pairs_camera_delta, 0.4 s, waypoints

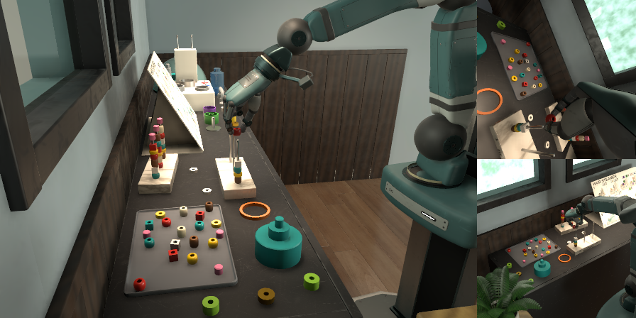R -4 -71 882, -14 77 62, -89 18 -43, 6, tips 15 32 124, 16 61 125, 7 45 62. Base. Camera 454, 0 -92 -39

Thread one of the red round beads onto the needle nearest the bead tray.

position x=+1 y=+1 z=+14 rotation rx=+0.4 ry=+1.3 rz=+0.3 grip=-6 thumb thumb_x=+1 thumb_y=+10 thumb_z=-2 index index_x=+1 index_y=-10 index_z=-3 middle middle_x=+0 middle_y=+0 middle_z=+0 | base forward=+0 left=+0 turn_left=+0.0
